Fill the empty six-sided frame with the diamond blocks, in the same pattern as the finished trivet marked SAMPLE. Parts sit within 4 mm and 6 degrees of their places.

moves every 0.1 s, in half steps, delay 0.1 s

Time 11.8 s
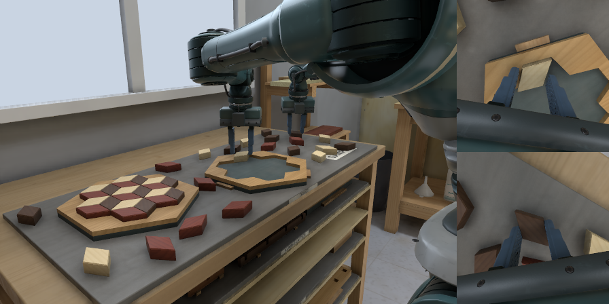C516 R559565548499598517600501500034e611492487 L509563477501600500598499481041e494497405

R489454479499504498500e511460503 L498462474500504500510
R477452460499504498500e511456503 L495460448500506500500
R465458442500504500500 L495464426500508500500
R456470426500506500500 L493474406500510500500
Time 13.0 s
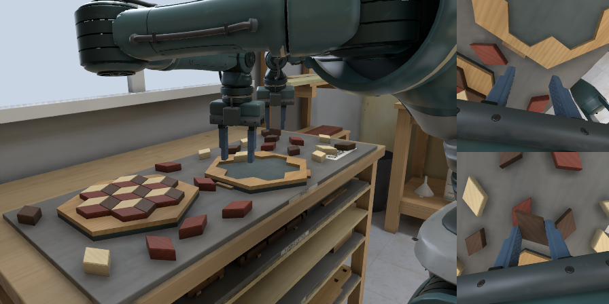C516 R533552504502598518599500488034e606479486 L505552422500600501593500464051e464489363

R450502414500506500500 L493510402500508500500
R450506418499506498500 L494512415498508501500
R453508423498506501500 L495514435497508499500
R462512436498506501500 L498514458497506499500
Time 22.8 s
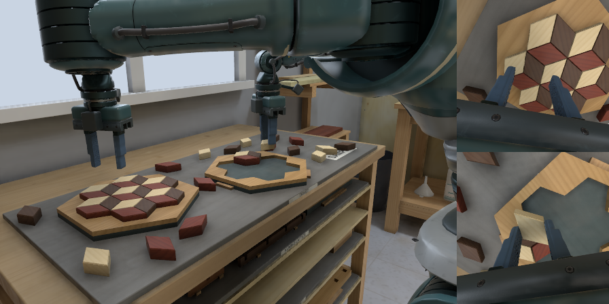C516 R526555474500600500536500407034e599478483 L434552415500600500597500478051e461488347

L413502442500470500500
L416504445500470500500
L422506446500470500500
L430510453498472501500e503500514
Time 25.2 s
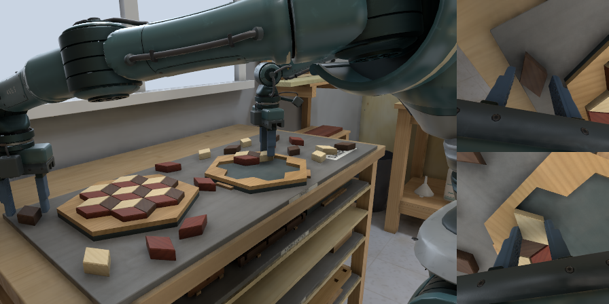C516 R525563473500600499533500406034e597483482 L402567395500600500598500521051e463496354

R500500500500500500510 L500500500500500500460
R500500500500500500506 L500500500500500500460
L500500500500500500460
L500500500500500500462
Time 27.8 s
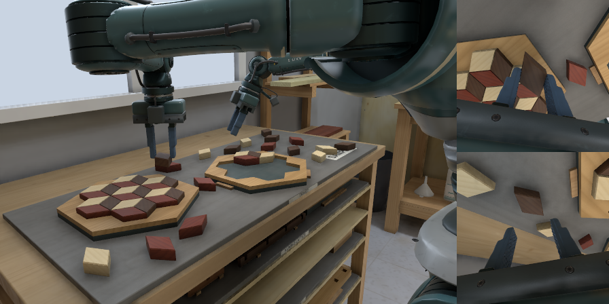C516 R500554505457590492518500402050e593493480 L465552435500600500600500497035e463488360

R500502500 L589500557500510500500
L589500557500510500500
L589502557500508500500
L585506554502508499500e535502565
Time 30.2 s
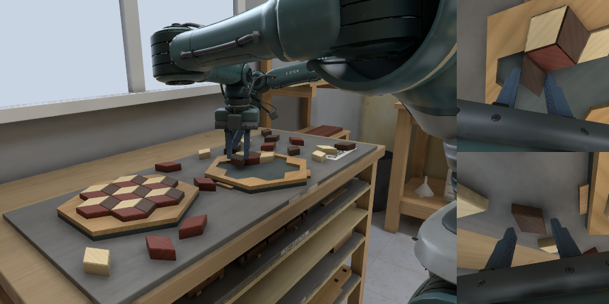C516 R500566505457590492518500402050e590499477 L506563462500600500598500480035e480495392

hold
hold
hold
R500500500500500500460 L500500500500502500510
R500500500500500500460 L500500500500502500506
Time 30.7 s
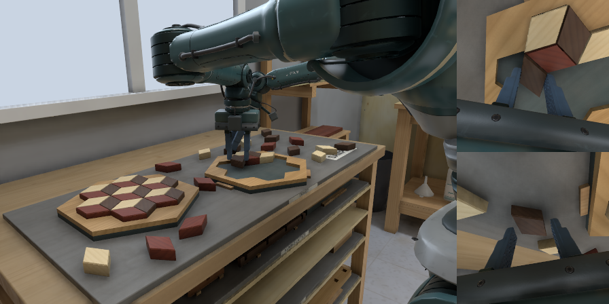C516 R500566504457590492518500402050e590499477 L506563462500600500598500480035e480495392

R500500500500500500460
R500500500500500500460
hold
hold
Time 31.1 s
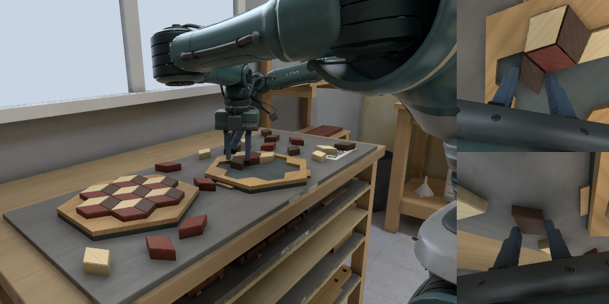C516 R500566504457590492518500402034e590499477 L506563462500600500598500479041e480495392

R500492500 L500492500
R500482500 L500480500
R502468499500496500500 L495466496502498499500
R507456492500488500500 L488452490506494499500
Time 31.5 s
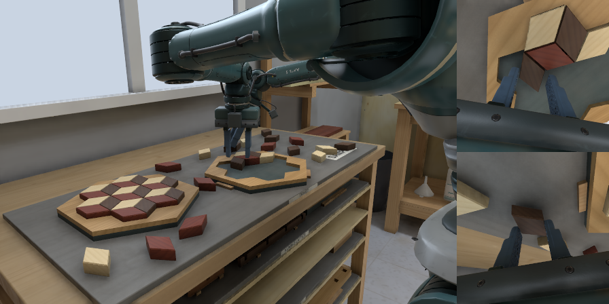C516 R500563504457590492518500402034e590498477 L506560462500600501598500479041e480494392

R515452485500478500500 L473448478510490497510e465470460
R524454476500470500500 L455452463514488497500
R531462468500466500500 L441462448517486498500
R538474460499464498500 L430474440517484498500
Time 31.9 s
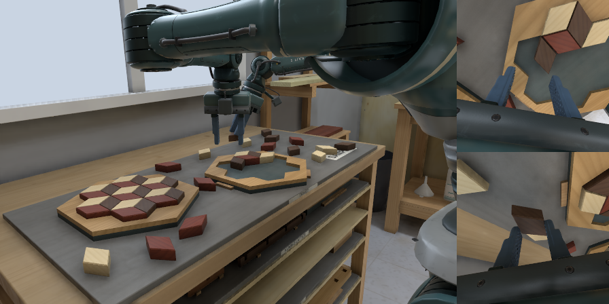C516 R504553501459590485536501407034e595493481 L499550456501600510599500487051e473489383

R541486458497462499500 L424486434517484498500
R541494458498462501500 L422496435518484500500e465498387
R541500458498464501500 L425504436516484501500
R541502458499464498500 L429508438516486501500
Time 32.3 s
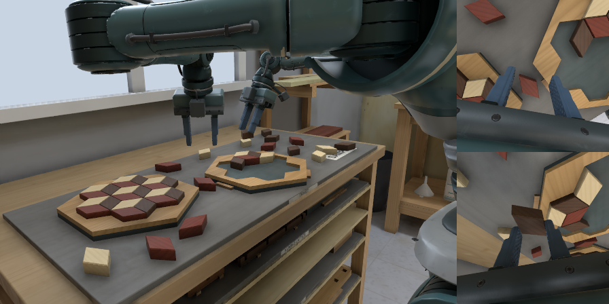C516 R512551492464590474560501420034e603492485 L482547441500597523600500500051e463488359

R542502460499464498500 L437510445516486501500
R539500459500464500500e524494507 L447512456516486501500
R542500460500464500500 L463512468512488501500
R542502460499462498500 L478514480507492501500
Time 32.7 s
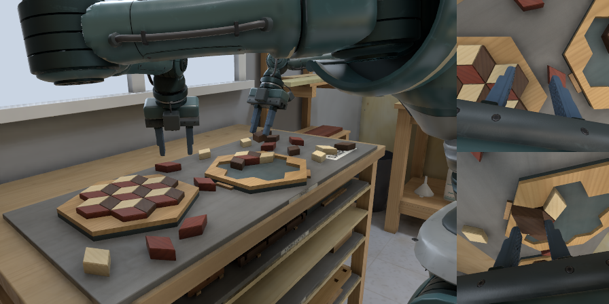C516 R521551482473590466580501439034e610492486 L469550430497594535599500510051e461490339

R540504461497464499500 L489510492504496500500
R537506462497464499500
R534508466500464500500
R528512472500466500500
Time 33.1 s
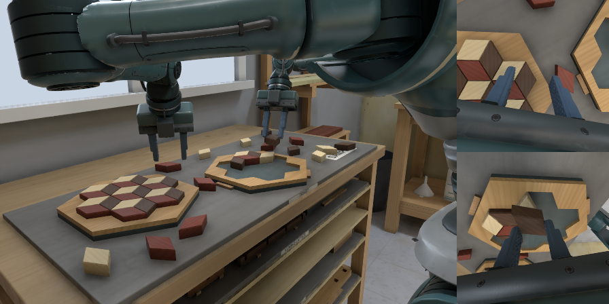C516 R530552474484590459593500464034e614492487 L467551429496593537599499513051e461491334

R519514481500474500500
R511512487499482498500
R506510494499490498500
hold
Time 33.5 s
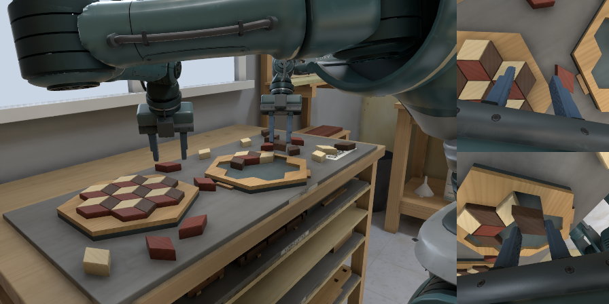C516 R534555470492590457598500481034e613494487 L467551429496593537599499513051e461491334

R500500500
hold
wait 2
R499510498501500502500
R501518497501502502500
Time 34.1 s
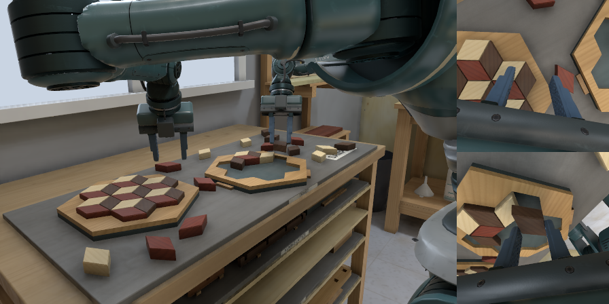C516 R534555470491590457598501482034e613494487 L467551429496593537599499513051e461491334

R502522499
R500520500
R498518501
R499514503
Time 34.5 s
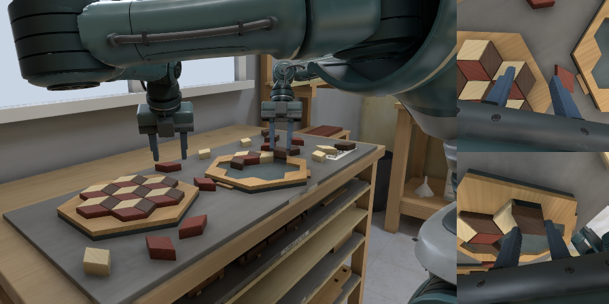C516 R534559470491590457598501481034e614496487 L467551429496593537599499513051e461491334

R499512503
R498508501
hold
hold
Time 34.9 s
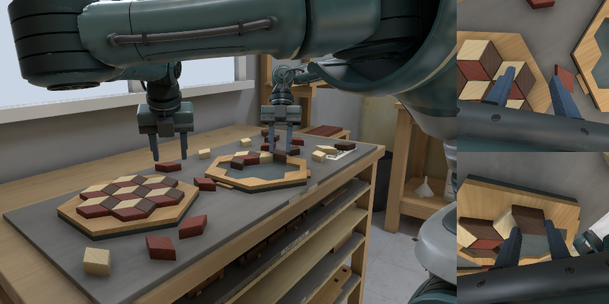C516 R534562470491590457598501481034e613497486 L467551429496593537599499513051e461491334

R500500500500500500510
R500500500500500500506
hold
hold
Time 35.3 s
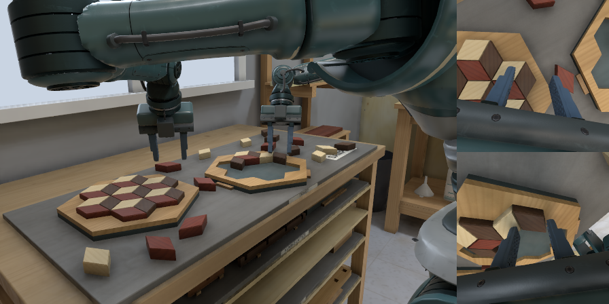C516 R534562470491590457598501481040e613497486 L467551429496593537599499513051e461491334

L501500502
R500492500 L503500519
R501484502 L508500541
R506474511504498500500 L514500565
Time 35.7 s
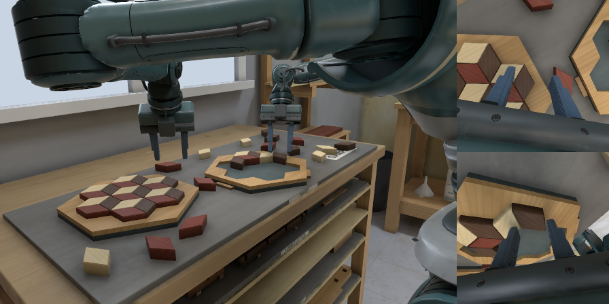C516 R534560470491590457598501481040e613497487 L468551431496593537599499513051e461491336

R509470522508494498510 L517498584501500502500e502500585
R516470543512492498500 L518498594e509500597
R525472564516490496500 L519500601e516502598
R533478580517490498500 L520500602
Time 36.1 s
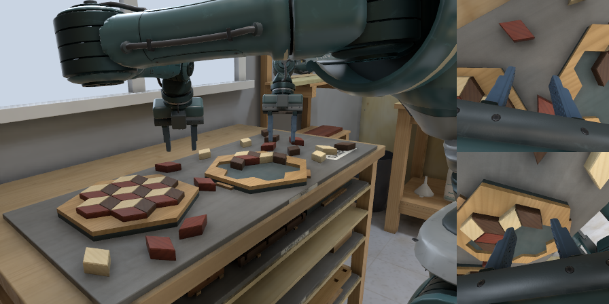C516 R537553479495594465599501486050e615491488 L472551453495593537599500513051e463492359

R535486588517490498500 L520498602
R537494591517490498500 L521500600
R536498594517490498500 L521502600
R536502594519490497500 L518506597
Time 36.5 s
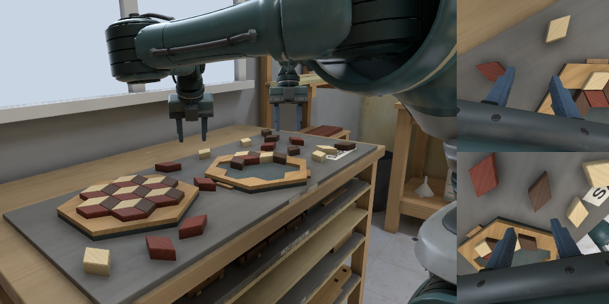C516 R544552497498597476600501493050e617489488 L476551472495593537599500513051e469493375

R537502591520488499500 L516508591
R536504590518488500500e507486501 L515510576
R533508584518490500500e504490500 L511512560
R528510569518490500500 L506512537
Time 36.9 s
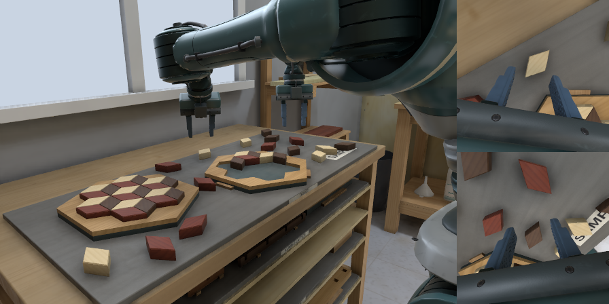C516 R552552517500599489600500502050e619487489 L480553491495593537599500513051e482495394

R522512554516492501500 L504512520
R514512535512494501500 L500508509
R508512519507496501500
R502508508
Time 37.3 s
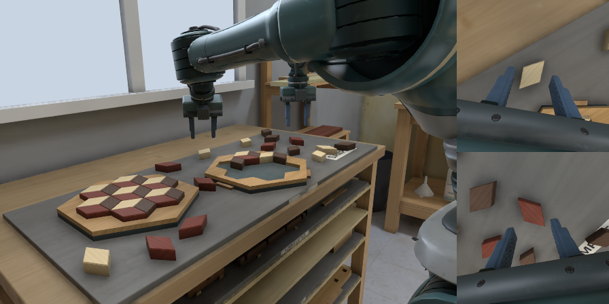C516 R556555527500600499600500507050e620487489 L480555495495593537599500513051e488496400

hold
hold
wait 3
R499500498
hold
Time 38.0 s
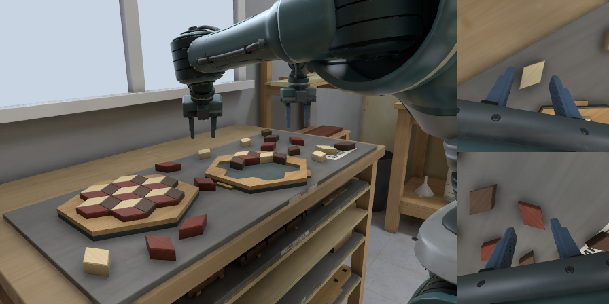C516 R556556528500600500600500508050e620487489 L480555495495593538599500513051e488496400

hold
hold
L501510502
L502524504499498498500
L503534505
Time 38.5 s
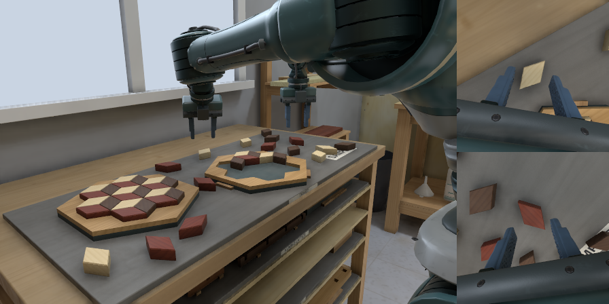C516 R556556528500600500600500508050e620487489 L480556495495593538599500513051e488496400

L502536504
L503536501
L500530500
L500522500
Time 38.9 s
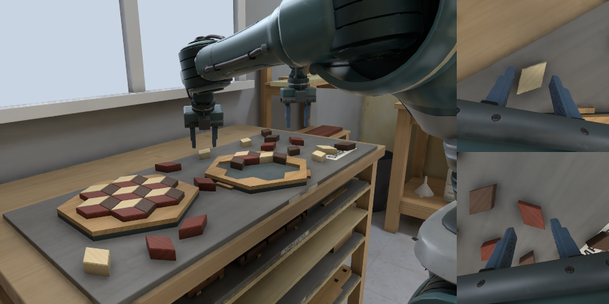C516 R556556528500600500600500508050e620487489 L481563496495593537599500514051e491500401

L500512500
L500506500
L500502500
hold
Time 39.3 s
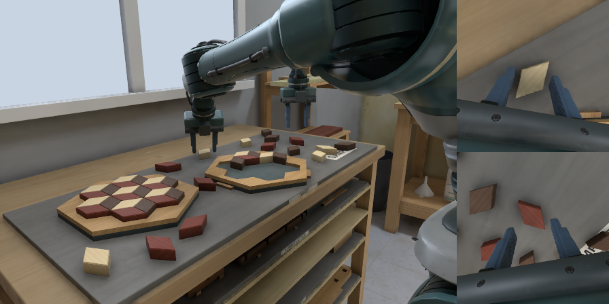C516 R556556528500600500600500508050e620487489 L481567496495593537599500514051e492502402

hold
L500500500500500500460
L500500500500500500460
L500500500500500500460
L500500500500500500462
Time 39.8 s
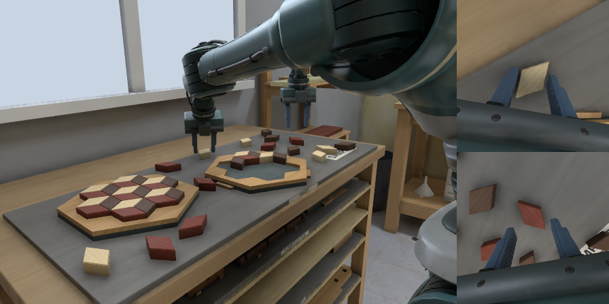C516 R556556528500600500600500508050e620487489 L481567496495593537599500514038e492502402

hold
hold
L500494500
L500482500
L503468494500504500500e479478491
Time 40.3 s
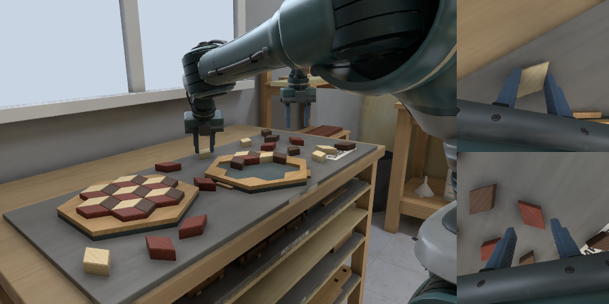C516 R556556528500600500600500508050e620487489 L481566496495593537599500514035e492502402

L509456484500508500500
L517454464500514500500
L531458438499520498500
L543468418499522498500
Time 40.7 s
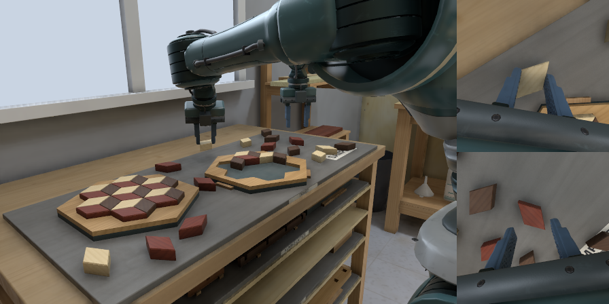C516 R556556528500600500600500508050e620487489 L483558492497593538600500508035e485497396

L550480406499524498500e439488419
L548494411497524499500e454492430
R500500500 L540506427497522499500e468498444
L528512447499518498500
